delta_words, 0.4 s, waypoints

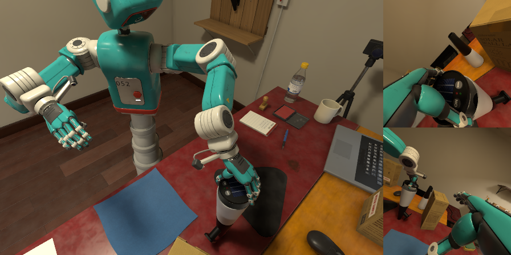R -199 323 309, 62 79 -3, 47 -40 -79, 63, tips 10 -24 69, 14 87 70, 2 88 71, -8 88 68, -21 83 54. L 113 412 238, -1 100 -9, -80 5 60, 63, tips 10 11 79, 14 -72 81, 3 -66 83, -8 -66 81, -19 -71 66. Camera 666, 3 69 73, 100 -4 0

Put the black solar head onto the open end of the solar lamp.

R right 0 tipaway 0t500500500i500500500m500500500r500500500l500499501 L left 1 down 10 away 1 tipnear 3 tipleft 2 close 8t498495501i498507502m500503500r501503500l500500500
